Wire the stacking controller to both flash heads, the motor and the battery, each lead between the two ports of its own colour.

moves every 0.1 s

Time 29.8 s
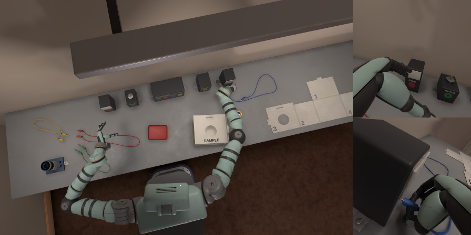C579 R591868373491593536597500523001t513529590i515547592m505539551e585809280 L405823295553562558574500433080t513510603i518411604m503411605e360813193

hold
R500498498
hold
Rt503515492i502486490m500500501
Rt501508496i500492495
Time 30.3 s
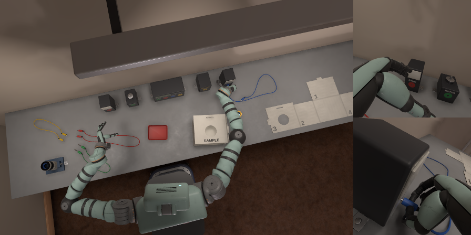C579 R591868373491593536597500523001t513529590i516547592m505538552e585808280 L405823295553562558574500433080t513510603i518411604m503411605e360813193

Rt500499500i500499500m500500499
Ri501501500m500500499
Rt500498500i501502500
Rt500498500i500502500
Rt500497500i500502500
Rt500493500i499508499m500499504
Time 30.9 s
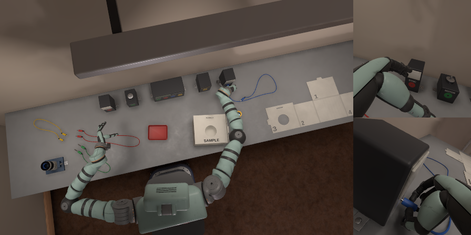C579 R591868373491593536597500523006t513525590i516550592m505538551e585808280 L405823295553562558574500433080t513510603i518411604m503411605e360813193

Rt501496500i499507499m500499505
Rt501498501m500498507
Ri499502500m500499506
Rm500500505
Rt500501500m500501504
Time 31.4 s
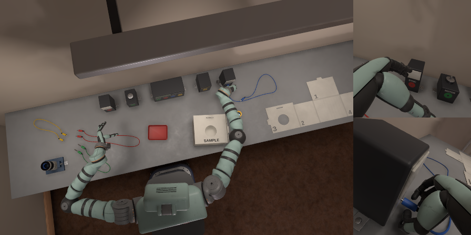C579 R591868373491593536597500523012t514521591i515557591m505535560e585808280 L405823295553562558574500433080t513510603i518411604m503411605e360813193

R500498498501500500500
R500498497502501500500
R500498496502501500500
R500498496503501500500
R500498497
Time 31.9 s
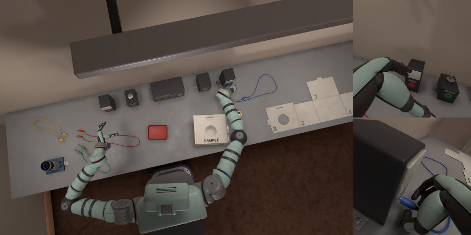C579 R591867372491592539598500522012t514522591i515557591m505536562e587808279 L405823295553562558574500433080t513510603i518411604m503411605e360813193

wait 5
R500498499
hold
hold
Rt501502500i500498500
Rt500505500i500495500
hold
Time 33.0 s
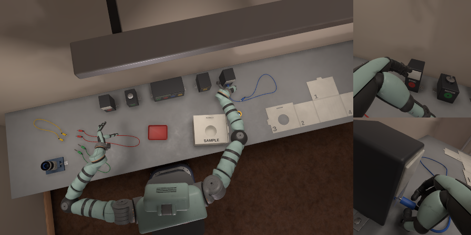C579 R591867372492591540598500522008t514525591i515554591m505536562e588808279 L405823295553562558574500433080t513510603i518411604m503411605e360813193

Rt500503500i500495500
Rt500502500i500495500
Ri500495500
Rt500502500i500495500
Rt501500500i500501500
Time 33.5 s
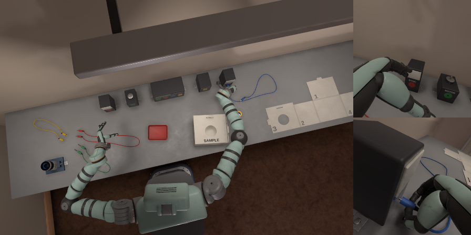C579 R591867372492591540598500522003t514527591i515549592m505536562e588808279 L405823295553562558574500433080t513510603i518411604m503411605e360813193

Rt501501498i501498498
Rt501504497i501495497m500500498
Rt500506496i501492496m500500497
hold
Rt500507498i501493497m500500497
Rm500500497
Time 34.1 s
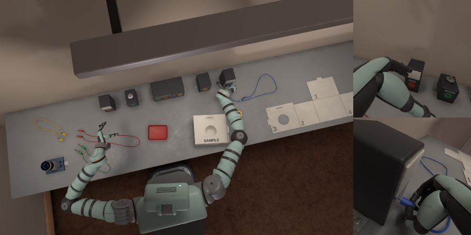C579 R591867372492591540598500522001t515528590i515548591m506536559e588808279 L405823295553562558574500433080t513510603i518411604m503411605e360813193

hold
Rm500500497
hold
Rt501509495i502490494m500500498
Rt502517490i504483488m500501499
Rt504525482i506477480m500501499
R498498501m500501499
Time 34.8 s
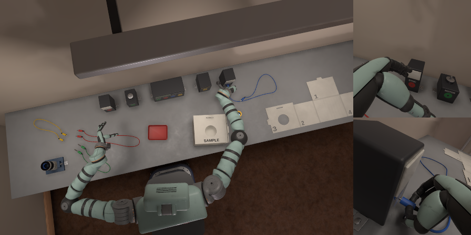C579 R591867372492591540598499522001t515529590i515548592m506537554e588808279 L405823295553562558574500433080t513510603i518411604m503411605e360813193

R497498503t504526481i506475479
R496497505m500500499
R496498507t505525482i507475478
R495498508i507475477
R495498508
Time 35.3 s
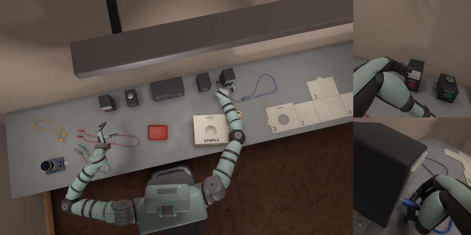C579 R591867373492591540598499521000t511530590i515548592m506538553e585809280 L405822295553562558574500433080t513510603i518411604m503411605e360813193

hold
hold
R496498505
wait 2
R497498503
R498498501
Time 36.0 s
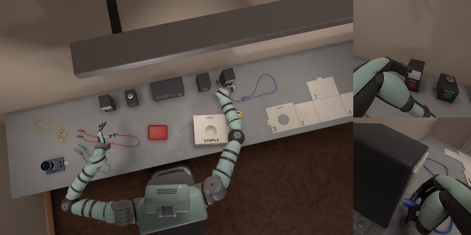C579 R590867374492591540598499521000t510531589i515548592m506537553e584809280 L405822295553562558574500433080t513510603i518411604m503411605e360813193

R499498499
R499498497
R499498498
hold
hold
Rt503514492i503485491
